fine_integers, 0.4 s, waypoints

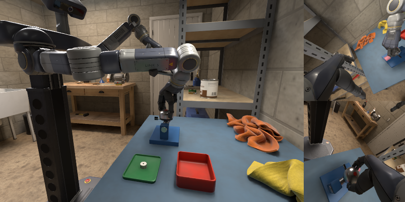R 585 -140 108, 0 1 -100, -51 86 1, 51, tips 15 13 124, 23 80 125, 6 79 125, -10 42 56, -22 42 51. L 499 79 314, 0 0 -100, -100 0 0, 96, tips 15 12 123, 23 -106 124, 6 -106 125, -10 -40 66, -21 -39 60. Base. Camera 638 -707 279, -19 96 -21, 98 19 -1
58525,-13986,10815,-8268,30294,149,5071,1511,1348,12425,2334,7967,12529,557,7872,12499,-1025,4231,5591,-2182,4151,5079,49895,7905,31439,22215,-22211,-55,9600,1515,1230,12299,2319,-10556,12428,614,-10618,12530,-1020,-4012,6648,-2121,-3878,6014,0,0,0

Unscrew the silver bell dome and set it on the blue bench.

58454,-14111,10842,-8583,30276,10,6055,1475,753,12435,2341,8606,12534,550,8523,12512,-1016,4131,5684,-2123,4109,5152,49812,7853,31478,22213,-22213,-63,9600,1510,1201,12308,2307,-10566,12423,620,-10620,12530,-946,-4033,6672,-2089,-3876,5995,-12,10,2
